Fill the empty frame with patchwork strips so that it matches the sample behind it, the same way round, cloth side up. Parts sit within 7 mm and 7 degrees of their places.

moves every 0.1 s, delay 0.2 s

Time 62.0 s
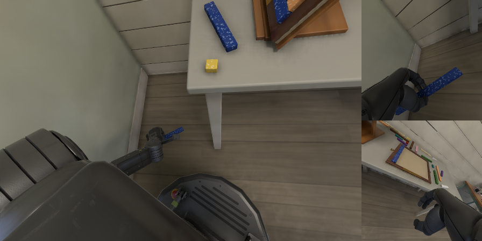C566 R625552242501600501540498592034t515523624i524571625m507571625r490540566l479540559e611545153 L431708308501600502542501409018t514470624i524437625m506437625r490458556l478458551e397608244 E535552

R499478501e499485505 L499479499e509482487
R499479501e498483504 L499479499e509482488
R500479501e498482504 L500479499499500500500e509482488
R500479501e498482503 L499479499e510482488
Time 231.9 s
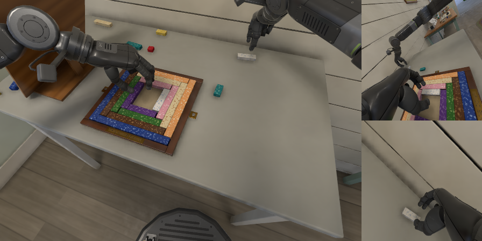C557 R559591390500600499519501598034t515523624i524571626m506571625r490540566l478539559e587544293 L465580328521598507407522470034t515477624i524429625m506428625r490460566l479461560e371547272 E506547

L451483473496467505500
L447484471496469505500
L445485471495470505500
L444485471495472504500
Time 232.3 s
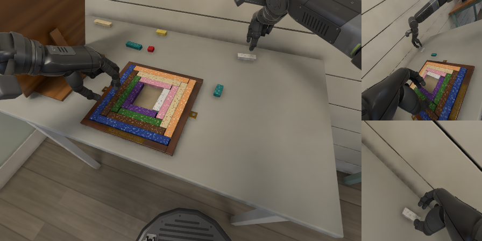C557 R559591390500600499519501598034t515523624i524571626m506571625r490540566l478539559e587544293 L445574318510599510429514431034t515477624i524429625m506428625r490460566l478461560e362545250 E506547

L444486471495474503500
L443487470495475503500e499513451
L444487471494475502500
L451488474495478501500
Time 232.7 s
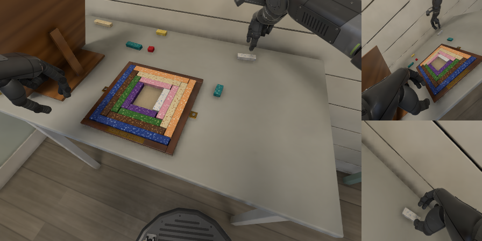C557 R559591390500600499519501598034t515523624i524571626m506571625r490540566l478539559e587544294 L421569307503600506460507408034t515477624i524429625m506428625r490460566l478461560e360549227 E506547

L458490478495482501500
L470492484496487501500
L481495490497492501500
L491497495
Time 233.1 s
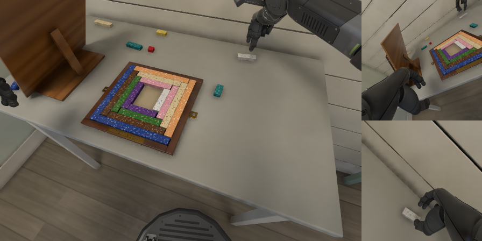C557 R559591390500600499519501598034t515523624i524571626m506571625r490540566l478539559e587544294 L404565298501600502486502401034t515477624i524429625m506428625r490460566l478461560e362553214 E506547

L497498497499499501500
hold
hold
hold
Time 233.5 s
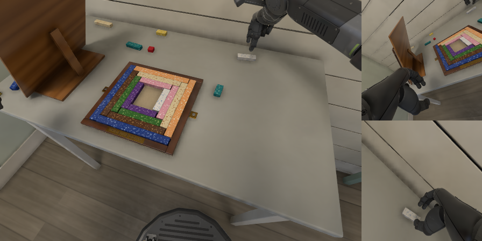C557 R559591390500600499519501598034t515523624i524571626m506571625r490540566l478539559e587544294 L401564296500600500490500401034t515477624i524429625m506428625r490460566l478461560e362553213 E506547

hold
R502498499 L502499499
L503499499
hold
R501499500
hold
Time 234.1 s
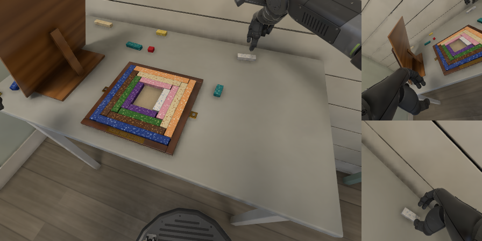C557 R560591390500600499519501598034t515523624i524571626m506571625r490540566l478539559e587544294 L401565296500600500489500401034t515477624i524429625m506428625r490460566l478461560e362552213 E506547

hold
R500506499t500499500i500501500m500501500
R500514499501500501500 L501498499
R500522500
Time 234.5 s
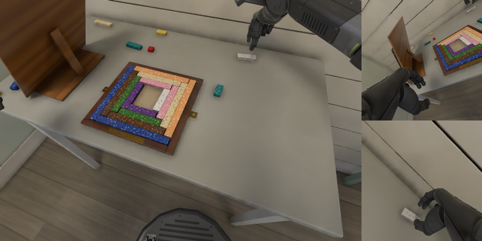C557 R560592391500600499519501598034t515523624i524571626m506571625r490540566l478539559e587544294 L401565297500600500489500401034t515477624i524429625m506428625r490460566l478461560e362552213 E506547

R501524501
R500521500
R500513500
R500505499
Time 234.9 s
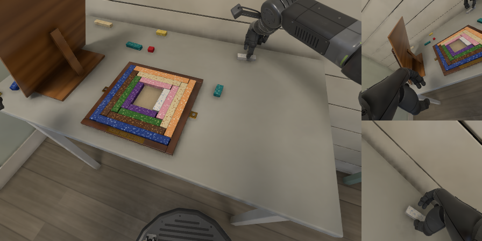C557 R559601391499600500519500598035t515522624i524572626m506572625r490540566l478539559e587549294 L401564297500600500489500401034t515477624i524429625m506428625r490460566l478461560e362552213 E506547

hold
R501499499
hold
Rt500502500i500497500m500497500
R500500499t500508500i500491500m500491500
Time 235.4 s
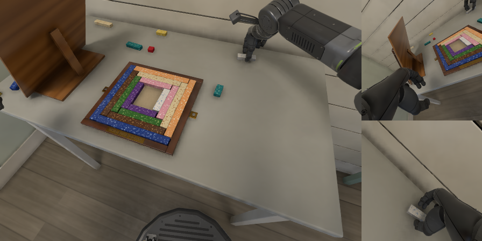C557 R559603391499600500519500598035t515522624i524572626m506572625r490540566l478539559e586550294 L401564297500600500489500401034t515477624i524429625m506428625r490460566l478461560e362552213 E506547

R501501498500500499500t500504500i500496500m500497500
Rt500506499i500497499m500498499r500500499l501500499
Rt500501500i500497500m500498500r499500500l501500500
Rt500503500i500495500m500495500r499500500
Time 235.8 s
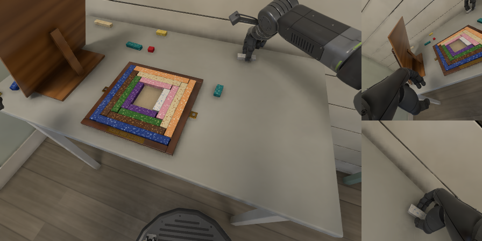C557 R559603391500600500519500598025t515527624i524566625m506567625r490540566l478539559e586551294 L401564297500600500489500401034t515477624i524429625m506428625r490460566l478461560e362552213 E506547

Rr500500501l500500501
Rt500501500i500499500m500495500
R501497499t500504499i500498499m500499499r500500499
R501488499t501508498i499496499m500498499r500500497l500500498
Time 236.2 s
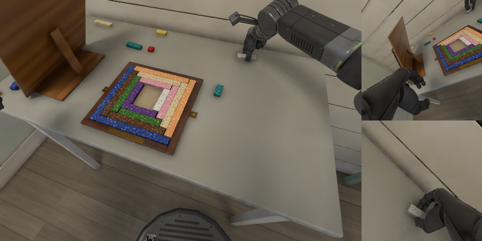C557 R559603391500600500519500598020t515528624i524563626m507563626r490540566l479539560e586551294 L401564297500600500489500401034t515477624i524429625m506428625r490460566l478461560e362552213 E506547

R498477498t501512497i499495498m499497498l501500497e501486499
R485469492502501500500t501511497m499496498r500500497e503481498
R470469484504502499500i499494498m500494498r500500497l501501497e504481497
R456479476505502499500r500500497e501487499
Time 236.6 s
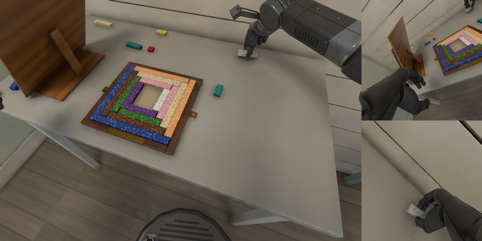C557 R557596390500600501519499598018t515530624i523563625m506563625r490540563l479539557e587546294 L401564296500600500489500401034t515477624i524429625m506428625r490460566l478461560e362552213 E506547

R449491472505503499500r500500497l500500498e495493502 Le499503502
R443499469506503499500r500500497l500500498e489496505
R443500470506503498500e482497507
R443499470506503499500m499495498r500501497l500501498e476497509
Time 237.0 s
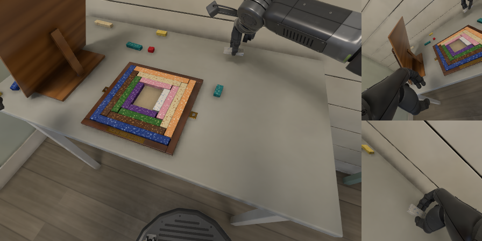C557 R537591380502600509523491597018t515530624i523563625m507563625r490540560l479540554e586542294 L401564297500600500489500401034t515477624i524429625m506428625r490460566l478461560e362553214 E506547

R443499470506503499500e470498510
R443501469506503498500e464499511
R442500469506503498500r500501499l500501498e458499511
R444499470506503498500e455500509
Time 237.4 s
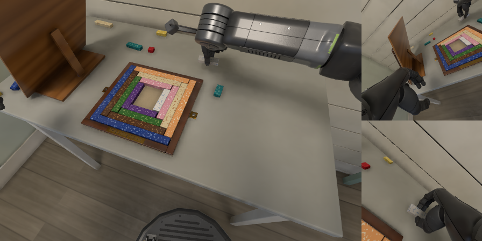C557 R513591368505598518527481595018t515530624i523563625m506563625r490541557l478541552e575541298 L402565297500600500489500401034t515477624i524429625m506428625r490460566l478461560e362553214 E506547

R444499470506503498500e450501507
R444500470506503498500r500501499e448511504
R446501471506503498500e446518501
R452503474505503499500e450523498
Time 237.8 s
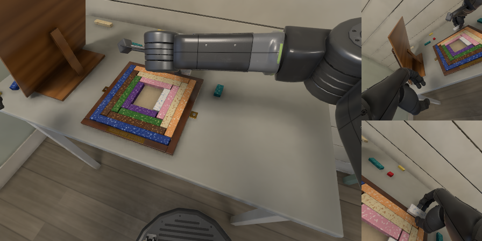C557 R490591356509596526530472591018t515530624i523563625m506563625r490542557l478541551e555542301 L402564297500600500489500401034t515477624i524429625m506428625r490460566l478461560e362553214 E506547

R461506479504502499500e458521495
R475510486503501499500
R487510492
R496507496
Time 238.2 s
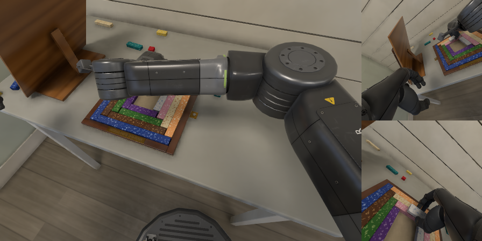C557 R474594348512594532532466588018t515530624i523563625m506563625r490542556l478541551e539551300 L402565297500600500489500401034t515477624i524429625m506428625r490460566l478461560e363553215 E506547

hold
hold
R501502500
R501505500
R501509500
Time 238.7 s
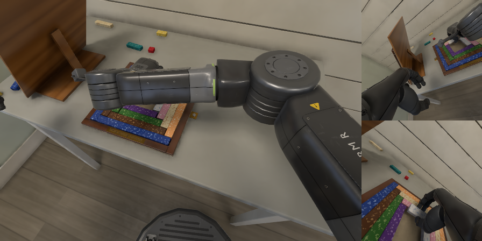C557 R472596347512594532532466588018t515530624i523563625m506563625r490542556l478541551e537552300 L402565297500600500489500401034t515477624i524429625m506428625r490460566l478461560e362553214 E506547

R501510499e498511499
R501509499e499514499
R501506499e499512499
Re498507499
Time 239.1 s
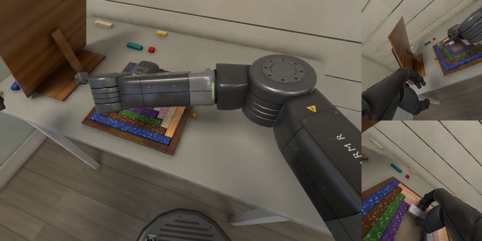C557 R472600348512594532532466588018t515530624i523563625m506563625r490542556l478541551e537556299 L402565297500600500489500401034t515477624i524429625m506428625r490460566l478461560e363553215 E506547

hold
hold
Rt500511497i500495499r499501500
Rt500508498i500496499m500496498
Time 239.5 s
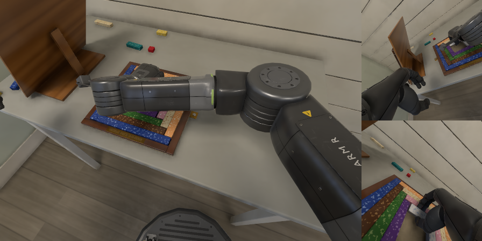C557 R472601347512594532532466588018t515530624i523563625m506563625r490542556l478541551e537558299 L402564297500600500489500401034t515477624i524429625m506428625r490460566l478461560e362553215 E506547

Rt500503500i500499500m500499500r500500499
R501498500t500499500i499500500m500501500r501499500
R501497500t500499500i499502500m500501500
R502497500t500498500i500502500m500502500
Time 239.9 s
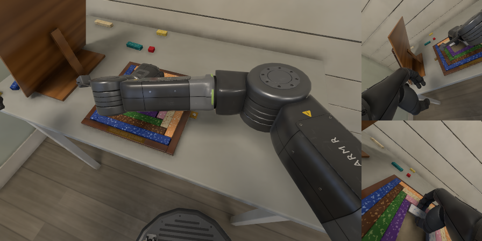C557 R472601347512594532532466588020t515528624i524563625m506564625r490542556l478541551e537558299 L402564297500600500489500401034t515477624i524429625m506428625r490460566l478461560e362553214 E506547

R502498503t500498500i500503500m500503500
R503498506t500495500i500506500m500507500r500500501l500499501
R504499507r499499504l500499503
R504499506l501498506
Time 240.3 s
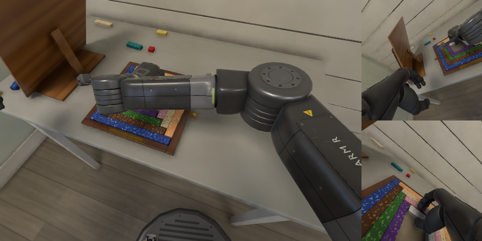C557 R473601349512594532532466588026t514526624i523567625m506567625r491542556l478541551e538557299 L402564297500600500489500401034t515477624i524429625m506428625r490460566l478461560e362553214 E506547

Ri501502500r500499507
Rt501500500r500499505
R500498498r500500504l500500502
R500496497r500500502l500500502
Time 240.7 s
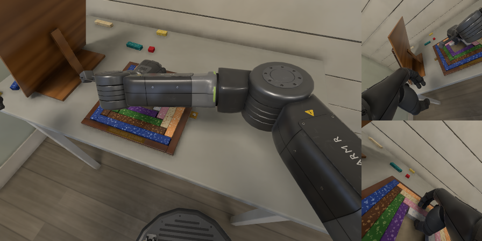C557 R474600351512594532532466588034t514522624i524571625m506571625r490540563l479539556e538557299 L402564297500600500489500401034t515477624i524429625m506428625r490460566l478461560e362553215 E506547

R500488497r500500502
R502480499500499500500l500500502
R513475506498494501500
R527475514496487501500e543483506
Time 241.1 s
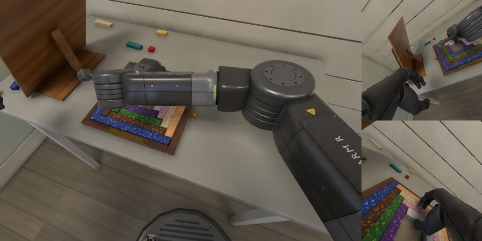C557 R474596350512594532532466588034t515522624i524571625m506571625r490540566l478539559e539556299 L402564297500600500489500401034t515477624i524429625m506428625r490460566l478461560e363553214 E506547

R544484523494478501500e567486504
R555494529492472501500e580493497
R559501531491469501500e579500490
R558502531490469500500e568500485
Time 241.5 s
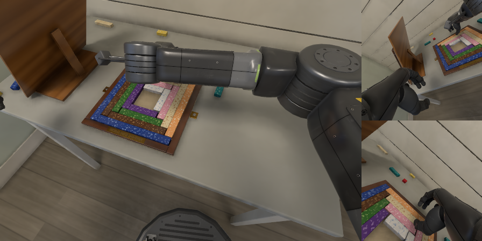C557 R491591360501597525502475597034t515522624i524571625m506572625r490540566l478539559e563551301 L402565297500600500489500401034t515477624i524429625m506428625r490460566l478461560e362553214 E506547

R557502531490469499500e553499484
R555501531491470499500e537494486
R552500529493472498500e522495491
R548500528494474498500
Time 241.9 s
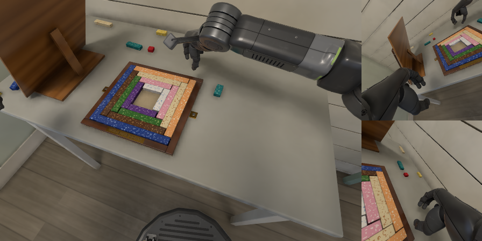C557 R511592370496599512465488593034t515522624i524571625m506572625r490540566l478539559e585550295 L402564297500600500489500401034t515477624i524429625m506428625r490460566l478461560e362553214 E506547

R544500525495476497500
R542501524495477497500
R534501519497480497500
R524501512498486498500
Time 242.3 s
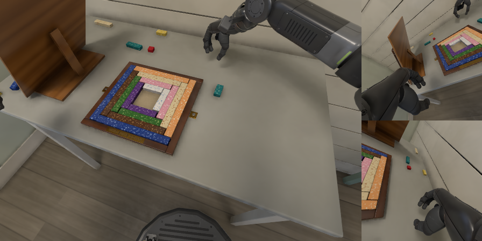C557 R529592381498600502435497576034t515522624i524571625m506572625r490540566l478539559e584550295 L401564297500600500489500401034t515477624i524429625m506428625r490460566l478461560e362553214 E506547

R515499507499492498500
hold
hold
hold
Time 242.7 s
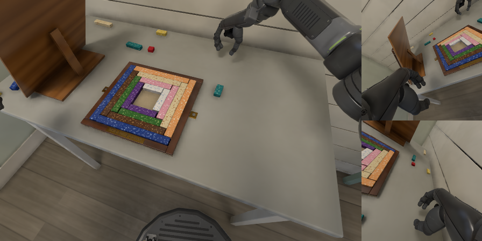C557 R536592385499600499425500566034t515522624i524571625m506572625r490540566l478539559e578550297 L401564296500600500489500401034t515477624i524429625m506428625r490460566l478461560e362553214 E506547

hold
hold
B506504507
B517511519
R499500501500499500500 B530521534
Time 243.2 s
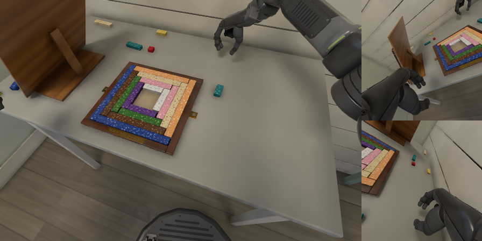C557 R536592385500600500425500566034t515522624i524571625m506572625r490540566l478539559e577550298 L401564297500600500489500401034t515477624i524429625m506428625r490460566l478461560e362553215 E506547

B541528545
B548534553
B550535556
B548534553
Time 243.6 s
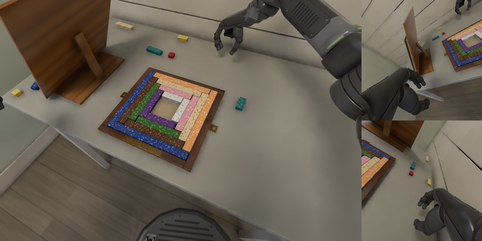C557 R536592385499600500425500566034t515522624i524571625m506572625r490540566l478539559e577550298 L401564297500600500489500401034t515477624i524429625m506428625r490460566l478461560e362553214 E506547

B542529547
B532522536
B519513522
hold
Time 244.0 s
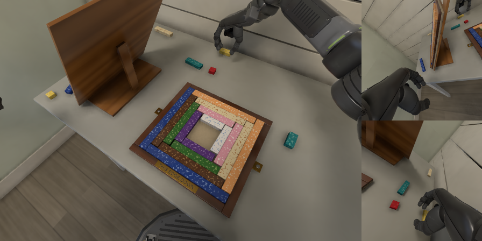C557 R536592384500600499425500566034t515523624i524571625m506572625r490540566l478539559e579550295 L402565296500600500489500401034t515477624i524429625m506428625r490460566l478461560e363553212 E506547

hold
R502499497
hold
hold
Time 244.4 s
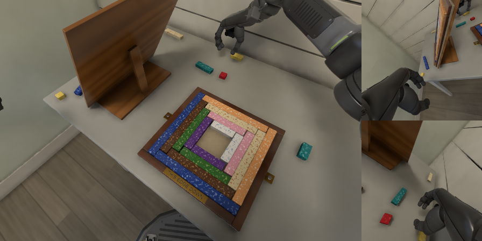C557 R537592385500600500425500566034t515522624i524571625m506572625r490540566l478539559e578550297 L402564296500600500489500401034t515477624i524429625m506428625r490460566l478461560e362553214 E506547

hold
hold
hold
hold
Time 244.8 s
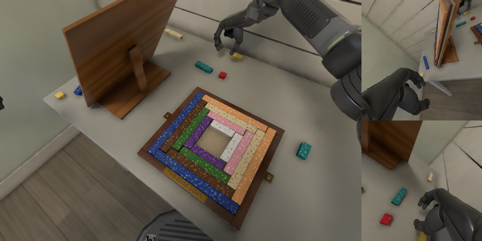C557 R536592385500600500425500566034t515523624i524571625m506572625r490540566l478539559e578550297 L402565297500600500489500401034t515477624i524429625m506428625r490460566l478461560e362553214 E506547

hold
R494501496
R486503493
R475507488
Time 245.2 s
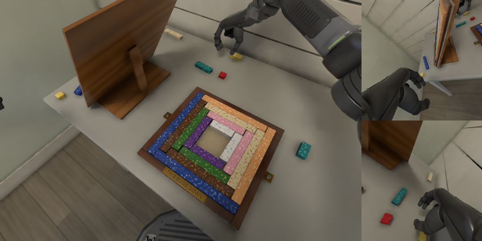C557 R535592385500600500425500566034t515523624i524571625m506572625r490540566l478539559e578551297 L401564297500600500489500401034t515477624i524429625m506428625r490460566l478461560e362553214 E506547

R468508486
R467509485
R471507487
R481505491
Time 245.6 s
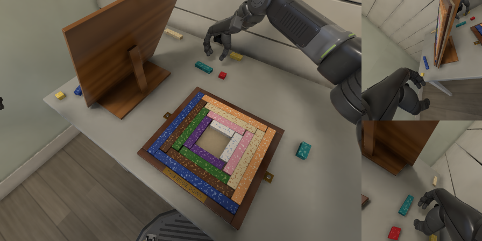C557 R523596380500600500425500566034t515523624i524571625m506572625r490540566l478539559e579553297 L401564297500600500489500401034t515477624i524429625m506428625r490460566l478461560e362553214 E506547

R488502494
hold
R499499498
hold
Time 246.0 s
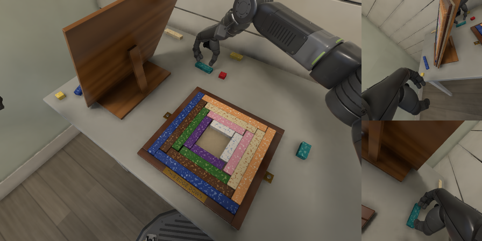C557 R517598377500600500425500566034t515523624i524571625m506572625r490540566l478539559e578554297 L402564297500600500489500401034t515477624i524429625m506428625r490460566l478461560e362553214 E506547

hold
Rt500494500i500506500m500506500
Rt500488500i500511500m500511500
Rt500484500i500516500m500516500
Rt500482500i500517500m500517500
hold
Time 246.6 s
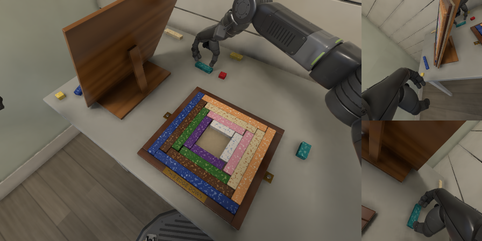C557 R517598377500600500425500566054t515512624i524581626m506582625r490540566l478539559e578554297 L402564297500600500489500401034t515477624i524429625m506428625r490460566l478461560e362553214 E506547

Ri500507500
hold
hold
hold
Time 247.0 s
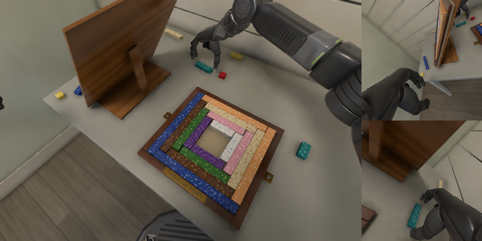C557 R517598377500600500425500566079t515500624i524594626m506593625r490540566l478539559e578554297 L402564297500600500489500401034t515477624i524429625m506428625r490460566l478461560e362553214 E506547

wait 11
R500501499
R500505499501500499500
R500509499
R501511499e500503500
R501511499e500502500
R501507499
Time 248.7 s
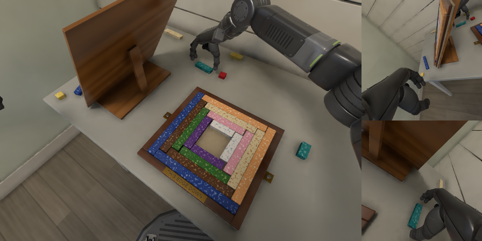C557 R517601377501600500425500566079t515500624i524594626m506593625r490540566l478539559e578556297 L402564297500600500489500401034t515477624i524429625m506428625r490460566l478461560e362553214 E506547

R501504499
hold
hold
hold
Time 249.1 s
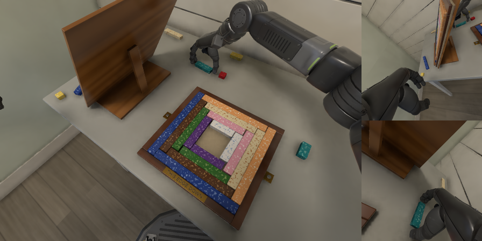C557 R517604377501600500425500566079t515500624i524594626m506593625r490540566l478539559e578556297 L402564296500600500489500401034t515477624i524429625m506428625r490460566l478461560e362553214 E506547

Rt500504500i500498500m500497500
Rt500506500i500492500m500492500
Ri500489500m500495500
Rt500505500i500496500m500495500
Rt500505500i500496500m500496500
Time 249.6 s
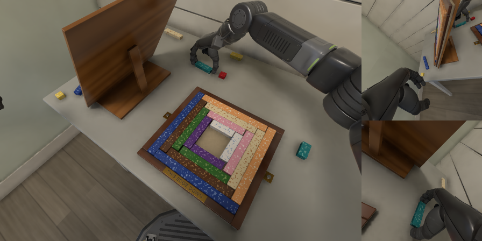C557 R517604377501600500425500566068t515504624i524587626m506588625r490540566l478539559e578556297 L402564296500600500489500401034t515477624i524429625m506428625r490460566l478461560e362553214 E506547

Ri499500500m500498500
Rt500508500i499496500m500497499r500500498l501500498
Rt500512500i499494500m500495499r500500497
Rl501501497
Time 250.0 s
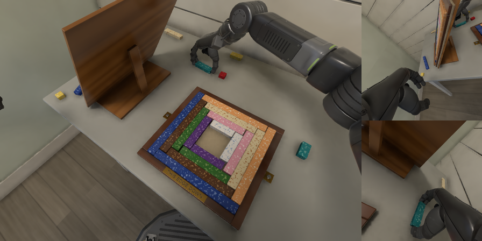C557 R517604377501600500425500566066t515506624i524587626m506587625r490540566l478539559e578556297 L402564296500600500489500401034t515477624i524429625m506428625r490460566l478461560e362553214 E506547

Rt501512500i500493500m500493500r500500497
Rr500500497l501500498
Rl500500498
Rm500494499r500500497l500500498
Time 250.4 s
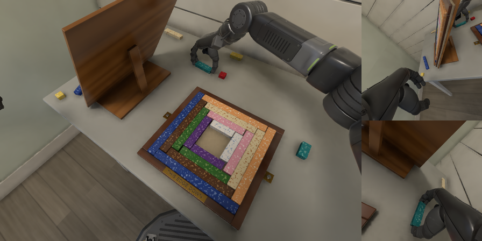C557 R517604377501600500425500566064t515507624i524586626m506586626r490540562l479540556e578556297 L402564296500600500489500401034t515477624i524429625m506428625r490460566l478461560e362553214 E506547

hold
R501497499r500501497l500501498
R501492499
R503486500
R514486505t500513500r499501498l500501498
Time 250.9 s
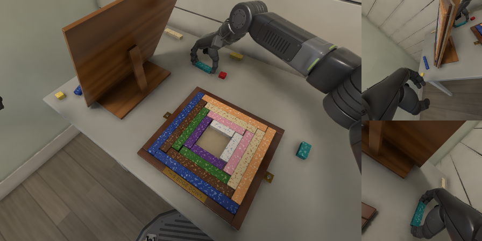C557 R517603377501600500425500566064t515507624i524586626m506586625r490541558l479541553e578556297 L402564296500600500489500401034t515477624i524429625m506428625r490460566l478461560e362553214 E506547

R526489510
R535494514
R535498514r500502499
R530504512
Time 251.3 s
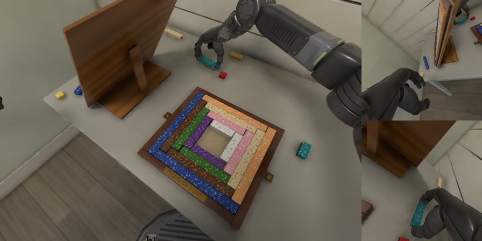C557 R524599380501600501425500566064t515507625i524586626m506586625r490542556l478542551e579554297 L402564296500600500489500401034t515477624i524429625m506428625r490460566l478461560e362553214 E506547

R522509509
R512511505
R505510501
R501505499
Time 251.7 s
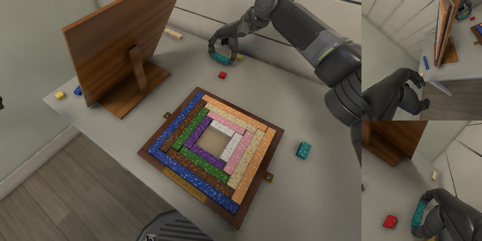C557 R535601385500600500425500566064t515507625i524586626m506586625r490543556l478542551e577556297 L401564296500600500489500401034t515477624i524429625m506428625r490460566l478461560e362553214 E506547

hold
hold
Rt500509500i500495500m500496500
Rt500503500i500498500m500498500
Rt500499500i500501500m500501500
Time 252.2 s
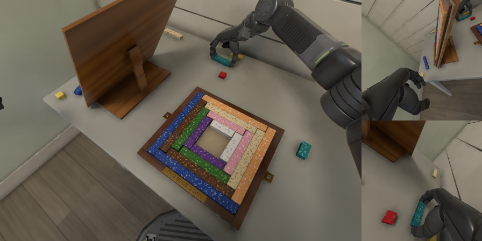C557 R536604385501600501425500566064t515507625i524586626m506586625r490543556l478542551e577557297 L401564296500600500489500401034t515477624i524429625m506428625r490460566l478461560e362553214 E506547

Rt500499500i500502500m500501500
Rt500499500i500502500m500502500
Rt500498500i500503500m500503500
Rt500494500i500506500m500507500r500499501l500499501
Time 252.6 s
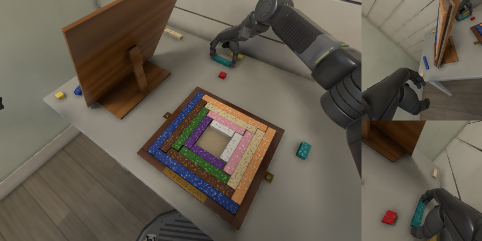C557 R536604385501600501425500566068t515505624i524587626m506587626r490543556l478542551e577557297 L401564296500600500489500401034t515477624i524429625m506428625r490460566l478461560e362553214 E506547

Rt500495500r500499502l500500503
Rt500497500r500498506l500499503
Rr500499504l501498506
Rr500497504
